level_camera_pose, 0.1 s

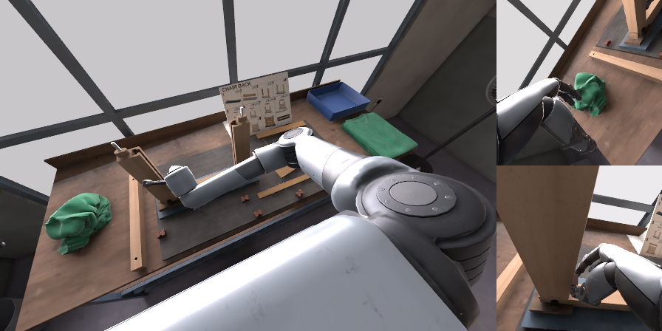R -307 601 321, -41 90 -13, -14 7 99, 6, tips 16 32 123, 25 64 124, 6 45 63, -14 43 56. L -655 458 31, -11 97 -20, 13 -19 -97, 80, tips 17 1 123, 28 -94 125, 6 -95 125, -17 -95 121. Base. Head -24 55. Camera 742, 0 82 57, 100 0 0
R423650330459590487486507599006t500500500i500500500m500500500r500500500 L336615258489597480513481403080t500500500i500500500m500500500r500500500 B500500500 E500500

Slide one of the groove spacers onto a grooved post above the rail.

R423656330459590488486507599000t504517494i499483494
